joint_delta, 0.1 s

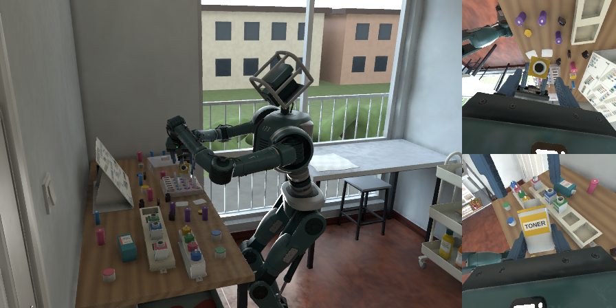R joints 61 42 -63 108 -88 51 -24, 471 -15 219, 17 80 -57, 98 -21 0, 45. L joints 83 25 -63 86 99 -94 140, 483 34 288, -9 -43 -90, 98 -20 0, 66. Torso joints 373. Base. Camera 431 1626 853, -9 -94 -32, -100 10 1

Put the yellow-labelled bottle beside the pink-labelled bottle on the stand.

R500500500500500500500485 L474506501513494524490500 B500500500
